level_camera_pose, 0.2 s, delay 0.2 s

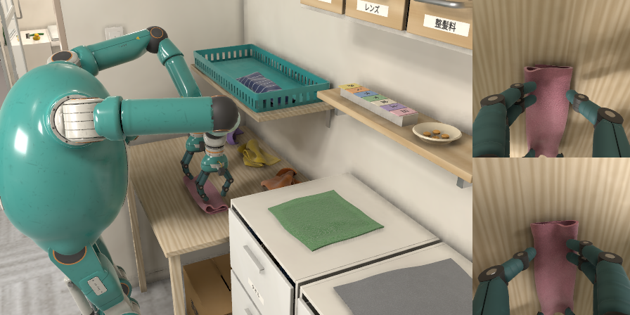R -94 817 1420, -6 100 -2, -92 -6 -38, 47, tips 0 -33 145, 12 31 147, -12 31 147. L -156 817 1573, -5 100 -4, 91 6 40, 46, tips 0 32 146, 12 -31 147, -12 -31 147. Base. Camera 868, -1 43 90, 100 3 0
R477704605494600498408494462047t500500500i500500500m500500500 L461704643495600496591506540046t500500500i500500500m500500500 B500500500

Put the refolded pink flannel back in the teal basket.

R478705605494600498408493462050t500498500i500502500m500502500 L462704644493600495591508540050t500502500i500498500m500498500
